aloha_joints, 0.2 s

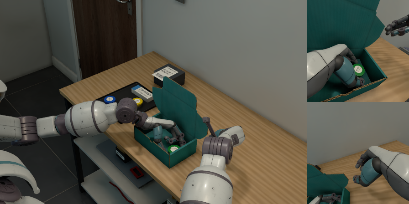R joints 80 52 -43 98 58 -46 74, 888 -236 173, 27 72 -64, 94 -35 0, 29, tips 21 33 153, 30 83 154, 6 83 155. L joints 70 24 -42 93 52 -51 50, 818 -70 24, -8 -71 -70, -99 11 0, 40, tips 21 -16 153, 21 -99 155, 9 -54 92. Torso joints 372. Base. Camera -7 -922 1153, 51 61 -60, 77 -64 0
[1.229, 0.418, -0.740, 1.628, 0.902, -0.896, 0.873, 0.33, 0.021, -0.016, 0.153, 0.021, -0.099, 0.155, 0.009, -0.054, 0.092, 1.398, 0.909, -0.751, 1.712, 1.008, -0.797, 1.290, 0.25, 0.021, 0.033, 0.153, 0.030, 0.083, 0.154, 0.006, 0.083, 0.155, 0.372, 0.000, 0.000, 0.000]

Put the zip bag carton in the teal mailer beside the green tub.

[1.230, 0.418, -0.739, 1.629, 0.902, -0.898, 0.874, 0.33, 0.021, -0.017, 0.153, 0.022, -0.100, 0.155, 0.009, -0.055, 0.092, 1.398, 0.909, -0.751, 1.712, 1.008, -0.797, 1.290, 0.25, 0.021, 0.033, 0.153, 0.030, 0.083, 0.154, 0.006, 0.083, 0.155, 0.372, 0.000, 0.000, 0.000]
